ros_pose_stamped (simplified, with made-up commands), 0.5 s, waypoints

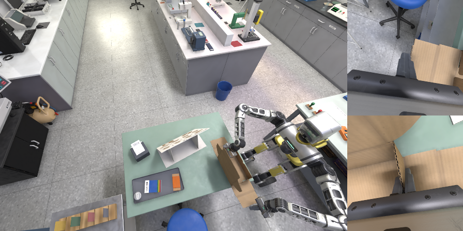R 547 -129 18, 45 0 -89, -1 -100 0, 2. L 538 271 22, 47 -11 -88, -2 -99 11, 0. Base. Camera 1051 133 1241, -17 -53 -83, -95 32 -1
right_pose: {position: {x: 0.5468, y: -0.1291, z: 0.0182}, orientation: {x: -0.973, y: 0.007, z: -0.230, w: 0.000}}
right_gripper: {position: 0.0024}
left_pose: {position: {x: 0.5376, y: 0.2707, z: 0.0224}, orientation: {x: 0.968, y: 0.005, z: 0.243, w: 0.057}}
left_gripper: {position: 0.0000}
base: {forward: 0.0000, left: 0.0000, turn_left: 0.000}

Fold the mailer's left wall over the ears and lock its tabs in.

right_pose: {position: {x: 0.5459, y: -0.1306, z: 0.0065}, orientation: {x: -0.971, y: 0.002, z: -0.238, w: 0.000}}
right_gripper: {position: 0.0000}
left_pose: {position: {x: 0.5346, y: 0.2623, z: 0.0184}, orientation: {x: 0.969, y: 0.007, z: 0.240, w: 0.065}}
base: {forward: 0.0002, left: 0.0000, turn_left: 0.001}
